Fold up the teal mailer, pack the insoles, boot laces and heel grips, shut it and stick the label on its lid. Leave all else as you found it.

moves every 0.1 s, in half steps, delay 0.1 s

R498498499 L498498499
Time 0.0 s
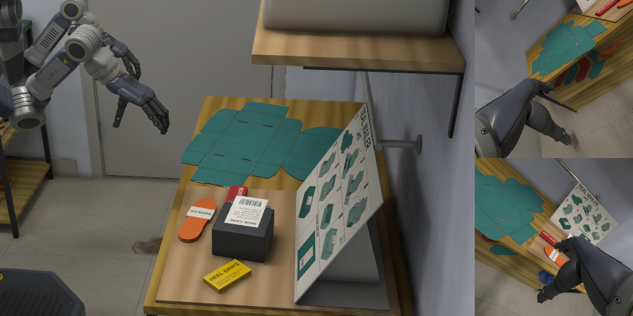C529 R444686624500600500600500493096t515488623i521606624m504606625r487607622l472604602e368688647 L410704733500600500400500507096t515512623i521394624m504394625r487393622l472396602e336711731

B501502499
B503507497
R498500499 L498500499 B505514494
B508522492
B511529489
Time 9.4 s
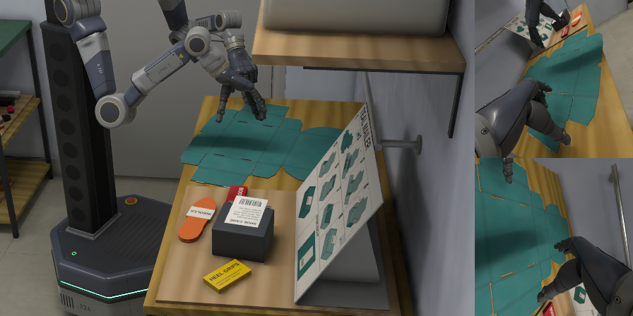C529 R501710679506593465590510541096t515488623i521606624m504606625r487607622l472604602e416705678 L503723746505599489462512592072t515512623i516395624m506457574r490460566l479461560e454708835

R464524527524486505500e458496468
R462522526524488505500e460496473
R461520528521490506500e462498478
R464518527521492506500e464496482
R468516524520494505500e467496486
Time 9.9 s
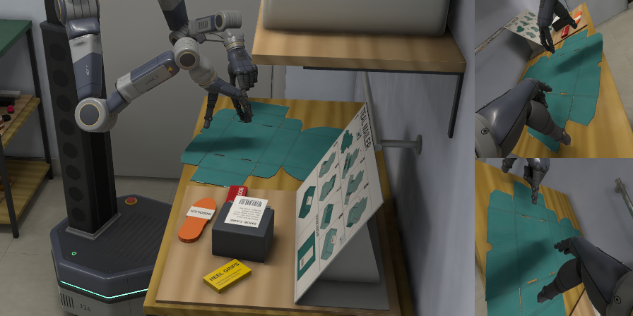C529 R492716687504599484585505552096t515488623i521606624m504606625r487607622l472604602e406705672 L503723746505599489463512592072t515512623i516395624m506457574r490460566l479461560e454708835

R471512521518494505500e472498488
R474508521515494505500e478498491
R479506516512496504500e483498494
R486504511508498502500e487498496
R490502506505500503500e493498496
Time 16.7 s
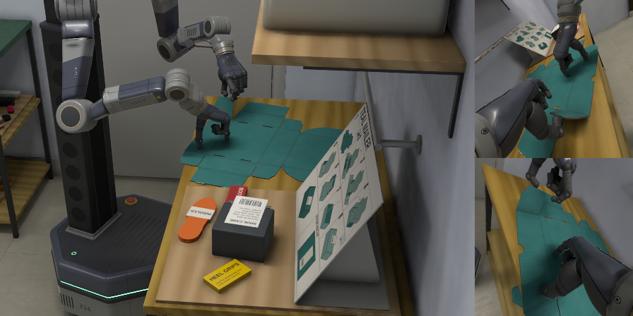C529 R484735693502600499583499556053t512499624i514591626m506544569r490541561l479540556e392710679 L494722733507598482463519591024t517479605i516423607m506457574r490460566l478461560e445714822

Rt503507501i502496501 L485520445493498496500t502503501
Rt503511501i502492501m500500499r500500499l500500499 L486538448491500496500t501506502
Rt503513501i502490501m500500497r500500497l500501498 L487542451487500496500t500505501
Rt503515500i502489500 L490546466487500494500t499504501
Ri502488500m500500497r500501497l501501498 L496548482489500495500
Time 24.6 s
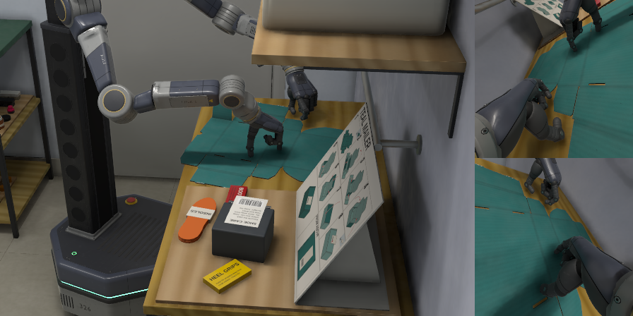C529 R522735680501600500589499546051t515502624i515591626m506544574r490541566l478539559e423693666 L547737732505599488463513592029t516483607i516423607m506457574r490460566l478461560e491689824

Rt500498501i500501500 L497516487
L496506482
L494500481
L493498483
Rt500498500 L493486483
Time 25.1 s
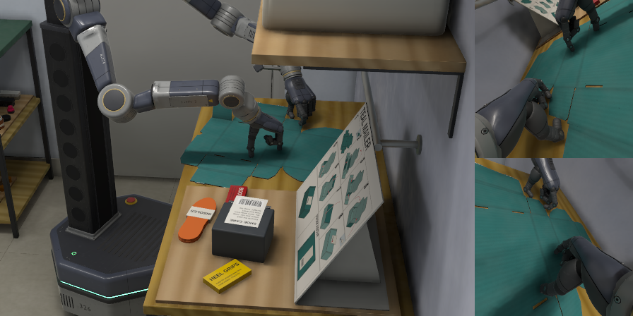C529 R522735680501600500589500546051t515502625i515591626m506544574r490541566l478539559e423693666 L547739729505599489463512592030t514484607i516423607m506457574r490460566l478461560e491689822

L493472483
L489456477496500498500t504498499e514484498
Ri501503499 L487448469494500499500t504497498
L483450458494500499500t505496498
L479460449492500498500t506496497
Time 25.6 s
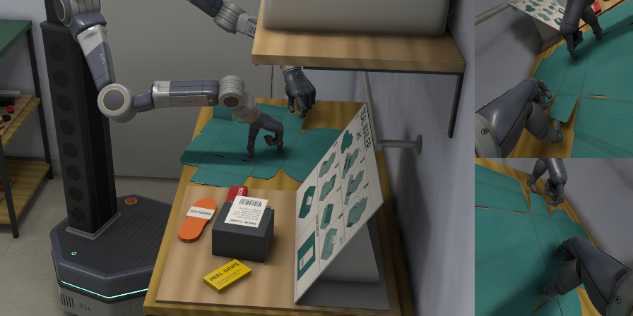C529 R522735681501600499589500546053t514500625i515592625m506544574r490541566l478539559e423693666 L546729725506599487463515592031t513486607i516423607m506457574r490460566l478461560e494686822

Rt502500500 L479476445492500498500t506496498
Rt502500499 L479492445495498497500
L480510445495498497500
L480524447493500496500t502502500
Ri500499501 L480542452491500496500t500504501e490518475
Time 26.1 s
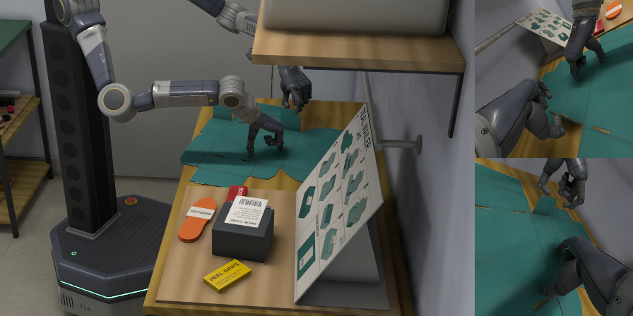C529 R522735680500600499589500546053t515501624i516595625m506544574r490541566l478539559e423693666 L541722713508598481463521591024t519479605i516423607m506457574r490460566l478461560e496685816

Ri499498501 L483546453487500496500t499504501
Ri499498501 L487548469488500496500t498504501
Rt501500501 L490546484491500496500t498503501
Ri498497500 L478518495497500496500t498502500
L459484506506500501500t498502500
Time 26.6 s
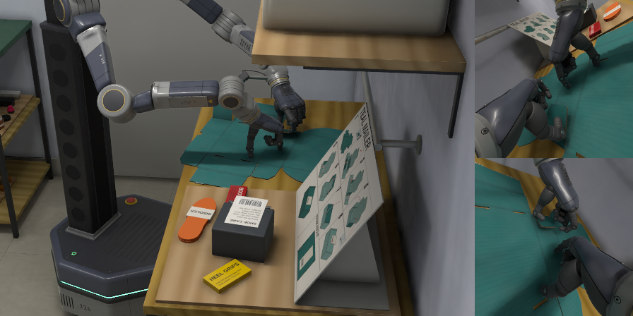C529 R522735680501600500589499546053t515501624i516594625m506544574r490541566l478539559e423693666 L537735703511596473464529589029t517484607i516423607m506457574r490460566l478461560e491692811

L440468521514498507500
L432470533521498508500t499501500
Ri499498501 L456482525515500505500t500499500
Rt502501501
Ri500497501
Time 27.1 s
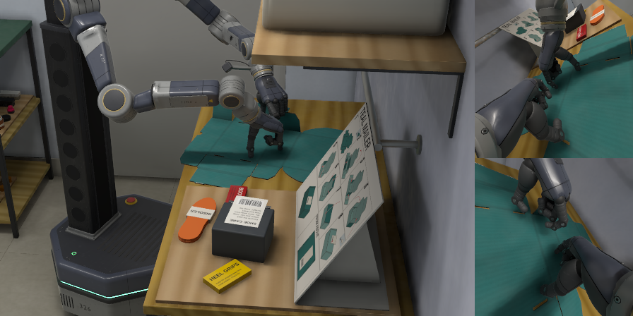C529 R522735680500600500589500546053t514501624i514593626m506544574r490541566l478539559e423693666 L524729709508598484462518591030t516485607i516423607m506457574r490460566l478461560e489693815

Ri500497500
hold
Rt502501500
L498498499
L496498498
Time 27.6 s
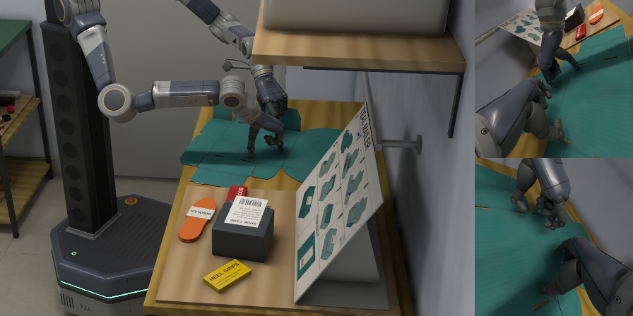C529 R522735680500600500589500546053t515501625i515593625m506544574r490541566l478539559e423693666 L524729708507598484463517591029t516484607i516423607m506457574r490460566l478461560e490693815

Ri500497500
Rt503501500
hold
Rt503502500
R492506498 L486498515500504500500t501493499i501505500e498498517
R494482499 L461494543502512501500t501491499
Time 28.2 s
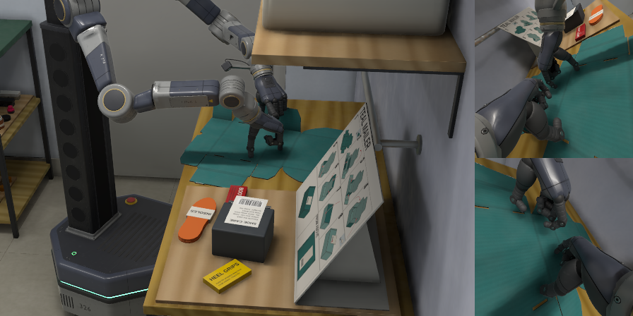C529 R522735680500600500589500546053t515501624i515593625m506544574r490541566l478539559e423693665 L524729709507598484463517591029t516484607i516423607m506457574r490460566l478461560e489693816

R477472506i500496501 L452492565502516501500t501495499i501505500
R445478517t499500500i501500500e454522495 L459492573503518499500t500498500i500505500
R420494525501502498500t498499500i500502500e433536504 L478494579502520496500
R416498525500502500500 L501500583502520496500
R438512520 L519502588500520496500t500499500i500501500
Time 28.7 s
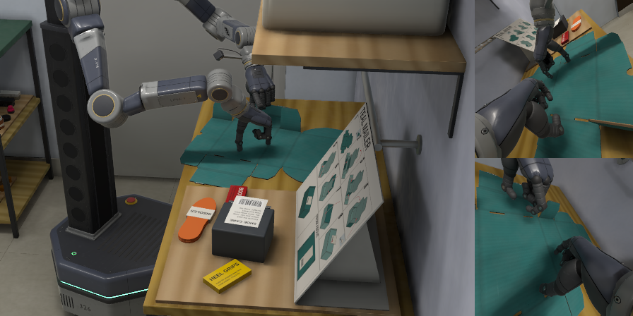C529 R509731684501600500589499545051t516502624i515591625m506544574r490541566l478539559e410700666 L515727727506599484478517596018t517477606i517431608m506457574r490460566l478461560e481695834

R472536511 L525504589501520494500t500499499i500503499m500500499r500500499l501500499e477484560
R492540503 L528510588499520493500t500499500i500501500m500499500r499500500l501500500e476484553
R498522499 L529518584499520493500t500498499i500503499m500500499
L531526581497520492500t501499500i500499500m500500501
L534534575496520489500
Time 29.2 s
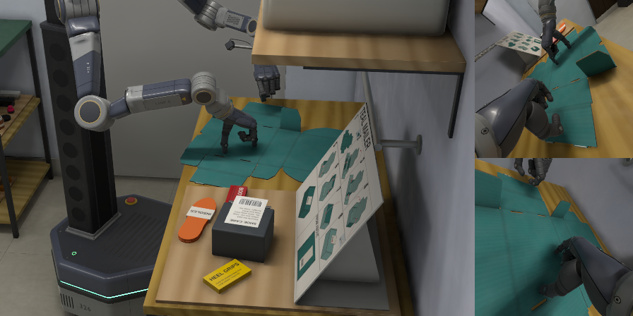C529 R504735686501600500589499545053t515500624i514592625m506544574r490541566l478539559e407702669 L523730751510598482497519598015t517475606i517433607m506456574r490460566l479461560e473692847

Ri501500500 L527538554496516491500i500498501
Rt499502500 L510538516
L498530490
Ri501501500 L492514480
L495502479
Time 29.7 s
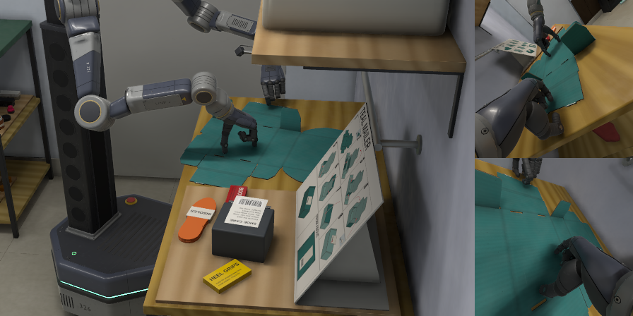C529 R504735686501600500589499545053t516500624i515592625m506544574r490541566l478539559e407702669 L527739758513597478507521597016t517475606i517431608m506457575r490460566l479461560e469695846

L493502479e511496496
Rt499503501 L494492481498500499500t500500501
Rt498503501 L494476486493500501500
L493458483487500503500
L488446474481500502500t500496498
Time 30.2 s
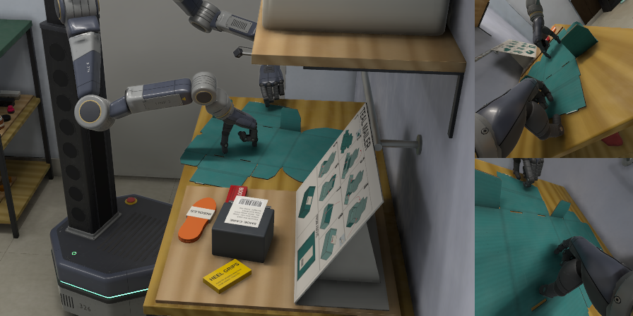C529 R504735686501600500589500545053t516500624i515592625m506544574r490541566l478539559e407702669 L526736755513596476507523597019t517478608i517431608m506457575r490460566l479461560e470695846

Rt498504500 L492458485479500501500t500495497
L502490514481500502500t500494497
Rt498505500 L510526530486500502500t501494498
L508552524491500500500t501498499e476518490
Ri500500501 L500550500496500500500t501501500
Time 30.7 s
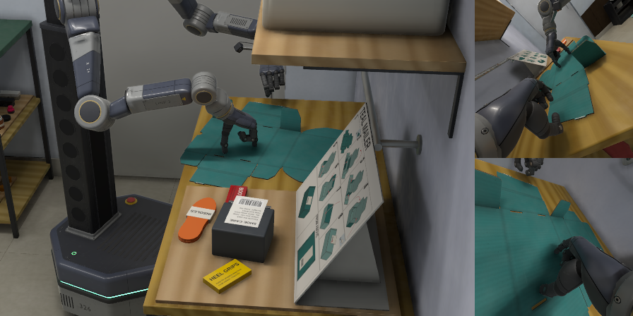C529 R504735686500600500589500545053t516501624i515593625m506544574r490541566l478539559e407702669 L527733757511591461507538592014t517473606i517431608m506457575r490460566l479461560e464699845

L490524470t500502501
L486504462t501496501i500505500
Ri501499500 L489492472497502501500
L496478485495500502500t502495500i500505500
L496466489i501505500
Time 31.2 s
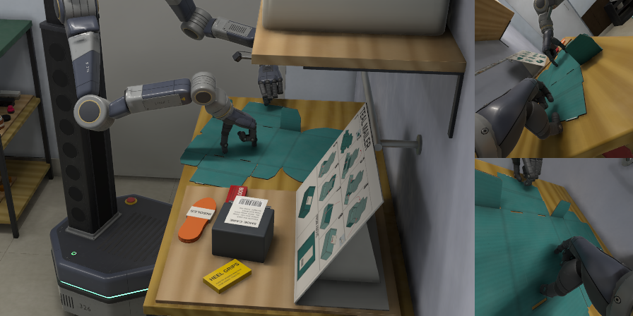C529 R504735686501600500589499545053t516501624i515593626m506544574r490541566l478539559e407702669 L525736752511591460507539592010t517471607i517435608m506457574r490460566l479461560e464700843

L496464489496500498500i501505500
Rt497504501 L498468486494504495500t500499500i501505500e507496504
L500480487494504495500t500498500i500505500
L499492493t500497500i500505500
Rt497505500 L495482488504500497500t500496500i500506500
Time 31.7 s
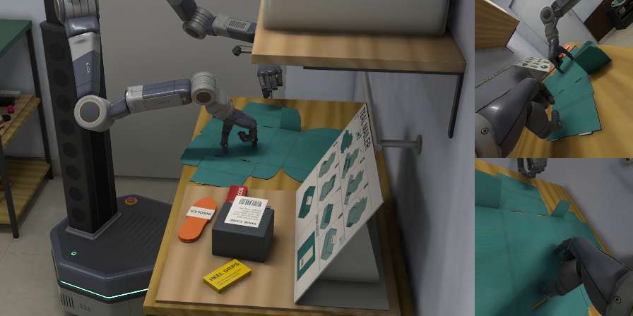C529 R504735686500600500589500545053t516501625i515592625m506544574r490541566l478539559e407702669 L524728749513589456510543590004t518468607i518442608m506457574r490460566l479461560e465700843

L489454472517500497500t500496500i501506500
L486438457526500497500t500496500i501505499
L484440447528500498500e589434497
L480450441528500498500t500497499
L479460436528500498500t500497500
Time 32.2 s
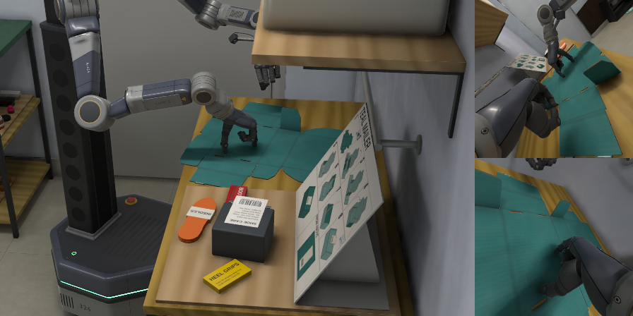C529 R504735686501600500589500545053t515501624i515593625m506544574r490541566l478539559e407702669 L521716740515595473511525596000t518463607i519449608m506457574r490460566l479461560e484686842

Rt496505500i500499500 L477470430526500497500t500496500
L474478422526500497500t500496500
L480486441520498496500t500507500i498489500
Rt497506500 L493494479505498498500t499515500i497482499
L504500518494500499500t499522502i497478500e490504524
